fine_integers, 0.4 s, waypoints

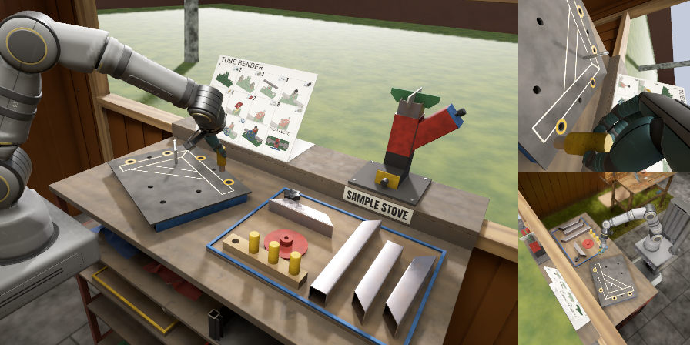R 504 -168 192, 43 -20 -88, 43 90 0, 18, tips 13 25 104, 18 56 105, 3 54 105. Base. Camera -132 -738 604, 72 50 -48, 59 -80 4
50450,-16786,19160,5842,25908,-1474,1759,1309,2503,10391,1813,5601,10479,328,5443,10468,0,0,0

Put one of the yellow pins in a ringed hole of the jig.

50422,-16741,12039,5839,25906,-1478,295,1409,3703,9991,1713,4501,10179,346,5108,10357,21,29,-1
